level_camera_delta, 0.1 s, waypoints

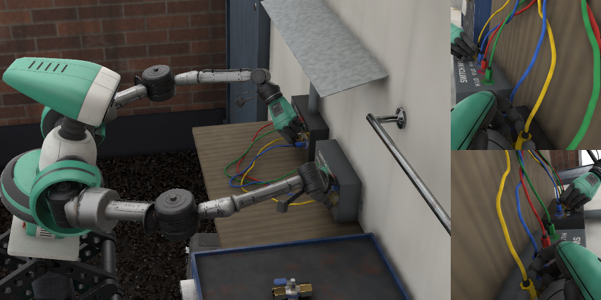R 270 1054 1455, 59 79 18, -30 1 95, 1, tips 21 36 105, 19 59 108, 7 45 62, -10 43 56, -22 42 51. L 212 1053 1792, 61 79 12, -3 -13 99, 2, tips 21 -35 105, 18 -59 108, 7 -45 63, -10 -43 56, -22 -42 51. Base. Camera 2020, 0 52 85, 100 1 0

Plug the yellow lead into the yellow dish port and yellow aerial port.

R496501497500502500499t499519489i503480487m500499501r500500500l501499501 L498501502500497501498t498482489i505521485m500501500r500500500l500500500 B500500500
